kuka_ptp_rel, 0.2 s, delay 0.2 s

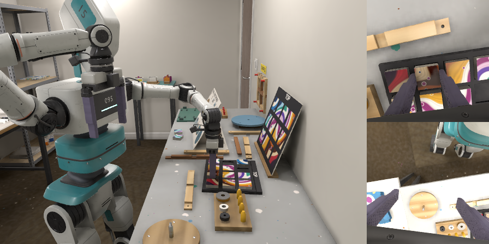R joints -19 133 58 115 -40 95 -123, 306 -212 368, 0 0 -100, 0 100 0, 128. L joints 81 40 -92 90 -97 83 -115, 500 207 36, 0 0 -100, -25 97 0, 50. Torso joints 391. Base. Camera 832 -865 633, -38 87 -31, 92 39 -4

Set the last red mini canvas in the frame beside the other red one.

R: PTP_REL {A1 -0.03, A2 0.05, A3 0.00, A4 -0.04, A5 0.01, A6 -0.01, A7 0.00}
L: PTP_REL {A1 -0.07, A2 0.02, A3 -0.04, A4 -0.03, A5 -0.04, A6 -0.10, A7 -0.04}
L: GRIP(65.1)
